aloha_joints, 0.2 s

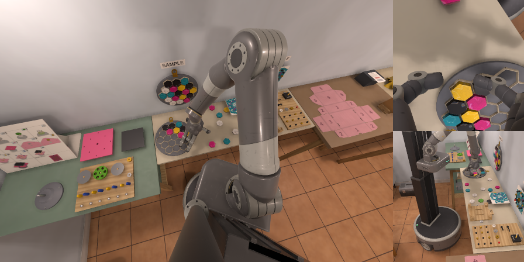R joints -28 41 20 124 -41 24 -94, 348 306 48, -3 1 -100, -96 27 3, 47, tips 0 -36 158, 30 124 157, 0 34 160, -30 122 159. Torso joints 830. Base. Head 19 64. Camera -2 176 877, 41 14 -90, 32 -95 0
[-0.482, 0.719, 0.348, 2.172, -0.713, 0.413, -1.640, 0.31, 0.000, -0.036, 0.158, 0.030, 0.124, 0.157, 0.000, 0.034, 0.160, -0.030, 0.122, 0.159, 0.830, 0.000, 0.000, 0.000, 0.327, 1.121]

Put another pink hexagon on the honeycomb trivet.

[-0.445, 0.676, 0.287, 2.290, -0.709, 0.301, -1.564, 0.31, 0.000, -0.036, 0.158, 0.030, 0.125, 0.158, 0.000, 0.034, 0.160, -0.030, 0.125, 0.156, 0.830, 0.000, 0.000, 0.000, 0.325, 1.120]
